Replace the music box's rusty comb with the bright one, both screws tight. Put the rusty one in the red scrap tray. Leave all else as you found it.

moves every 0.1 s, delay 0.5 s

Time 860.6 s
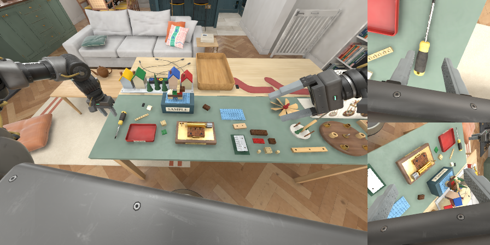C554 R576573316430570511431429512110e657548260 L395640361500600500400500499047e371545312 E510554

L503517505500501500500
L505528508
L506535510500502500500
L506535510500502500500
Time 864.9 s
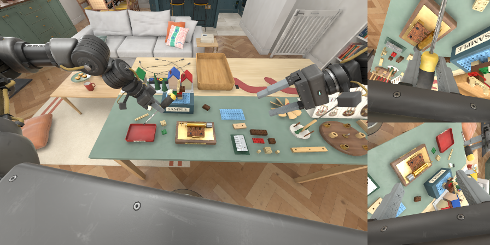C554 R561571320432572511429431512073e648546278 L484602342556582505472513595027e387535324 E510554

R481497506 L520490493503508496500
hold
hold
hold
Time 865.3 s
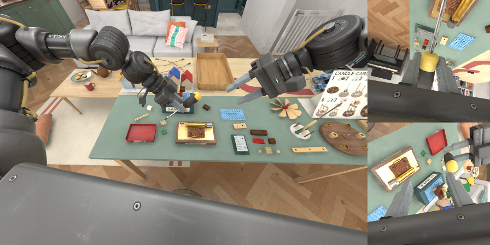C554 R535568327434574510426433512056e633539295 L510590333568573492509503600027e401533332 E510554

L500500500
hold
R496504500
R489511501
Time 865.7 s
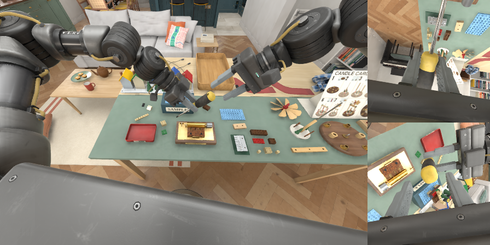C554 R530567329435575511426434512056e629537298 L515588331570571489516500599027e405533333 E510554

R483518502
R480522503
R479524504
R479524504
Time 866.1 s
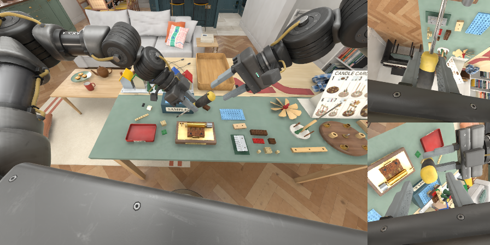C554 R530568329434575511426433512056e629538298 L515588331570571489516500599027e405533333 E510554

R481522503
R485517502
R490511502
hold
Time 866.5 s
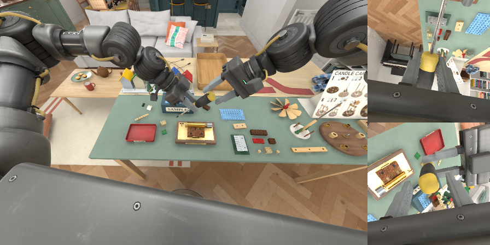C554 R523575330435575511426434512056e624542303 L515588331570571489516500599027e405533333 E510554

hold
hold
R500499499500500500460
R500499499500500500460
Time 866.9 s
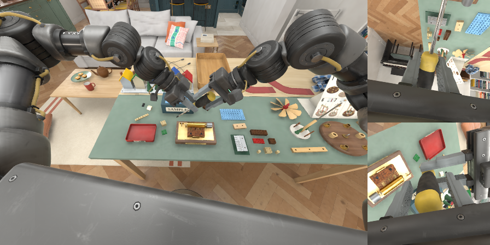C554 R517582331435575511426434512056e619547306 L515588331570571489516500599027e405533333 E510554

R500500500500500500460
R500500500
R500500500500500500460
hold
hold
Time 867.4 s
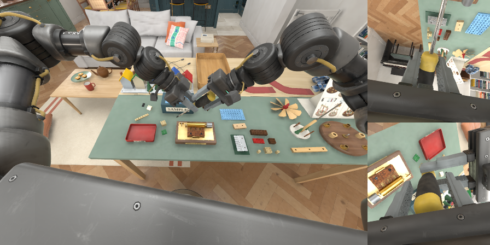C554 R517583331434575511426434512055e618547307 L515588331570571489516500599027e405533333 E510554

hold
hold
hold
L500500500500500500524
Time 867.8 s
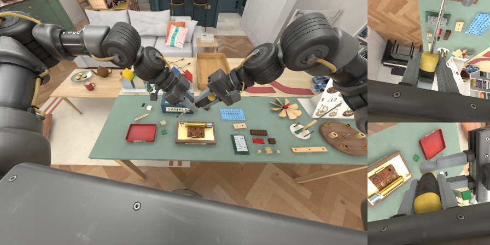C554 R517583331435575511426434512029e619547307 L515588331570571489516500599027e405533333 E510554

hold
hold
hold
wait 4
L495494500
